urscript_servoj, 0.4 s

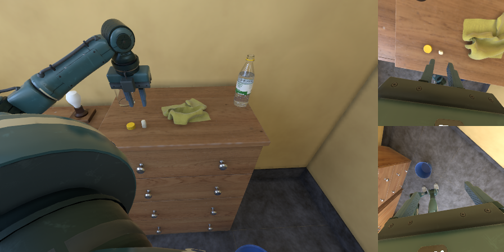R joints 118 53 -104 81 -75 101 -152, 500 -344 1107, 0 0 -100, 0 -100 0, 110. L joints -18 76 40 113 76 -109 57, 342 508 1021, 13 12 -98, 71 -71 0, 31. Torso joints 388. Camera 93 57 1326, 57 51 -64, 67 -74 0
servoj([2.0593, 0.9227, -1.8187, 1.4193, -1.3041, 1.7588, -2.6547]) # right
rq_move(0) # right
servoj([-0.3062, 1.3319, 0.6956, 1.9659, 1.3329, -1.9074, 0.9871]) # left
rq_move(184) # left
set_torso([0.388])

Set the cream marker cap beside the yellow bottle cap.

halt
